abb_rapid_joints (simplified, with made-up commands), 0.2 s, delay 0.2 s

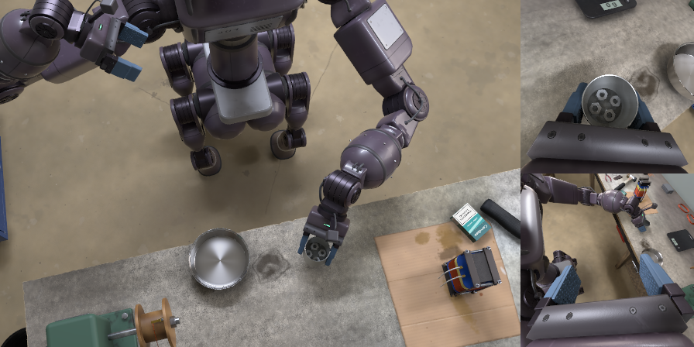R joints 39 85 51 135 -46 78 -12, 385 -257 383, 34 77 -54, 93 -21 29, 94. L joints 75 39 -36 94 -135 61 20, 808 43 63, 64 -47 -61, -60 -80 -1, 59. Torso joints 144. Camera 1044 -153 1338, -34 8 -94, 23 97 0
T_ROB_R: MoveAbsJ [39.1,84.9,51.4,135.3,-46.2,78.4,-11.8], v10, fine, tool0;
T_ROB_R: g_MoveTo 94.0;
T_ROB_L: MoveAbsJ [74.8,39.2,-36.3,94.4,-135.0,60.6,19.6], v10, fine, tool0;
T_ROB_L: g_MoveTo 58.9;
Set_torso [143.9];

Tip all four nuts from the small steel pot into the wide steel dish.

T_ROB_R: MoveAbsJ [39.1,84.9,51.3,135.3,-46.2,78.4,-11.8], v10, fine, tool0;
T_ROB_L: MoveAbsJ [83.3,32.6,-38.6,87.8,-127.8,60.7,11.6], v300, fine, tool0;
T_ROB_L: g_MoveTo 45.3;
